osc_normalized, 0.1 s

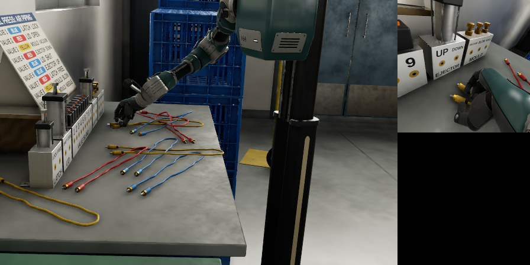R 398 -446 15, 44 -2 -90, 16 -98 10, 12, tips 17 28 106, 17 66 107, 7 44 74, -10 40 66, -22 39 60. Base. Camera 758 1225 492, -37 -89 -28, -93 37 5

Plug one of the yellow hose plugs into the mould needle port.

[-0.003, 0.007, -0.019, 0.000, 0.000, 0.000, 0.77, -0.003, -0.021, 0.009, -0.002, 0.018, 0.010, -0.003, 0.000, 0.011, 0.000, -0.003, 0.011, 0.000, 0.000, 0.000, 0.000, 0.000, 0.000]
